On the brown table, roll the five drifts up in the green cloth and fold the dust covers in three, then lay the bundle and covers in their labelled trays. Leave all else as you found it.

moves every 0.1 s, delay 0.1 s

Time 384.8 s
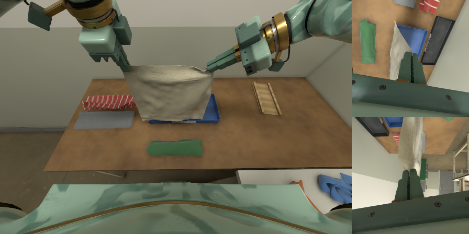C558 R526551326423562516501526403002e627526277 L469551325499597526499474597002e401522299 E500558

hold
hold
hold
hold
B499502500
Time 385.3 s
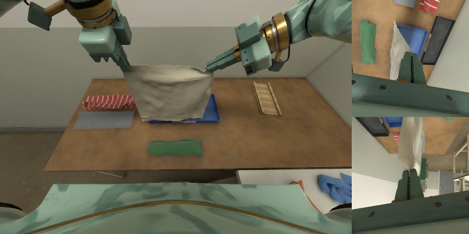C558 R526551326423562516501526403002e627526277 L469551325499597526499474597002e401522299 E500558

B497507500
B495513500
B493519500
B491525500
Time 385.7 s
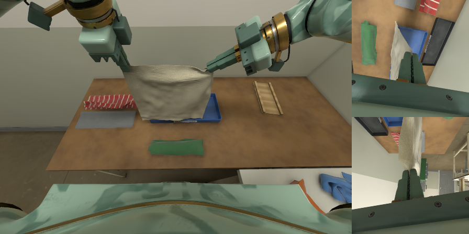C558 R526551326423562516501526403002e627526277 L469551325499597526499474597002e401522299 E500558

B489530500
B487535501
B485539501
B484542500
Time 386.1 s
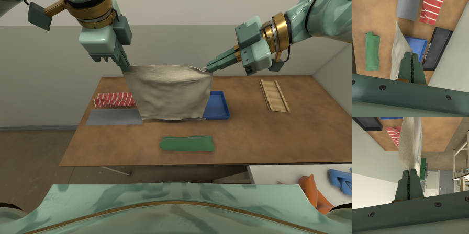C558 R526551326423562516501526403002e627526277 L469551325499597526499474597002e401522299 E500558

B483545500
B482547500
B481548500
B481549501
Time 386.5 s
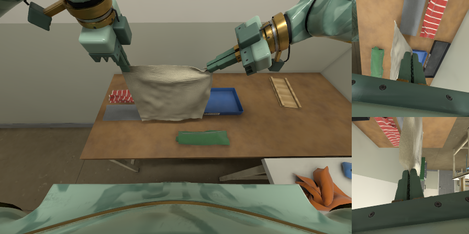C558 R526551326423562516501526403002e627526277 L469551325499597526499474597002e401522299 E500558

B481550501
B482550500
B482548500
B483545500
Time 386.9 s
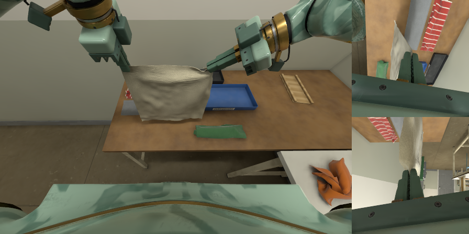C558 R526551326423562516501526403002e628526277 L469551325500597526499474597002e402522300 E500558

B484542500
B485539501
B486536501
B488531500
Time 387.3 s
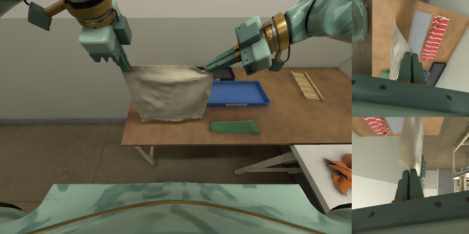C558 R526551326423562516501526403002e628526277 L469551325500597526499474597002e401522300 E500558

B490526500
B492521500
B495515500
B497509500
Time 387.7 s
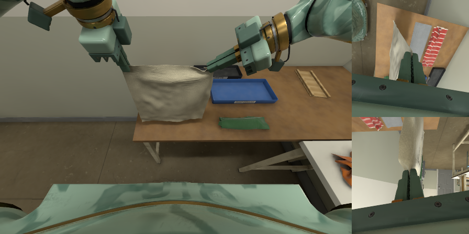C558 R526551326423562516501526403002e628526277 L469551325500597526499474597002e402522300 E500558

hold
hold
hold
hold
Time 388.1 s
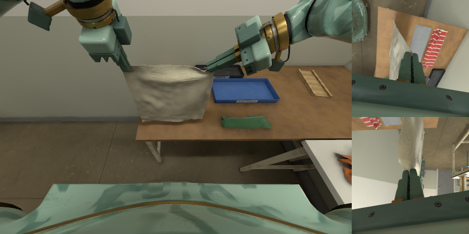C558 R526551326423562516501526403002e627526277 L469551325500597526499474597002e401522300 E500558

hold
hold
hold
hold
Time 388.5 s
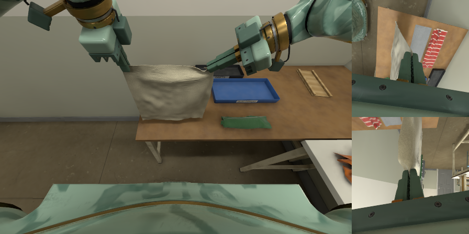C558 R526551326423562516501526403002e628526277 L469551325500597526499474597002e401522299 E500558

hold
hold
hold
hold
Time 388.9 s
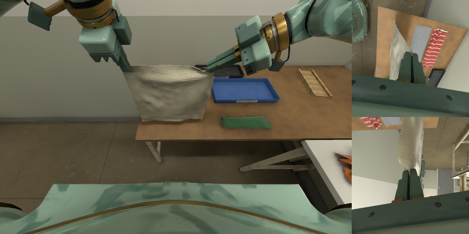C558 R526551326423562516501526403002e628526277 L469551325500597526499474597002e401522299 E500558

hold
hold
hold
hold
